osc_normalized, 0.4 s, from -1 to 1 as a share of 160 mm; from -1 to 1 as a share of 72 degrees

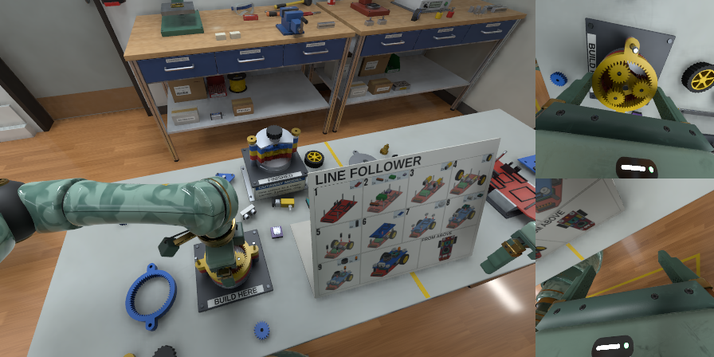R 298 -496 115, -11 0 -99, 1 -100 0, 110. L 335 90 72, 1 0 -100, 98 20 1, 103. Base. Head 0 50. Camera 144 0 568, 64 0 -77, 0 -100 0

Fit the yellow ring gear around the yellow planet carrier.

[0.000, 0.000, 0.000, 0.000, 0.000, 0.000, -1.00, 0.002, -0.001, 0.011, 0.001, 0.003, -0.002, -1.00, 0.000, 0.000, 0.000, 0.000, 0.000]
